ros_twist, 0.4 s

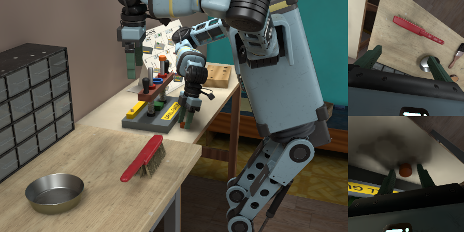R 308 -51 18, 23 13 -97, -50 87 0, 51. L 408 438 404, 0 0 -100, 0 100 0, 110. Base. Camera 181 1633 786, 9 -91 -40, -100 -10 0

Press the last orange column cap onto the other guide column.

right_twist: {linear: {x: -0.001, y: 0.000, z: -0.002}, angular: {x: 0.00, y: -0.01, z: 0.00}}
right_gripper: {position: 0.011}
left_twist: {linear: {x: 0.000, y: 0.000, z: 0.000}, angular: {x: 0.00, y: 0.00, z: 0.00}}
left_gripper: {position: 0.110}
cmd_vel: {linear: {x: 0.000, y: 0.000}, angular: {z: 0.000}}
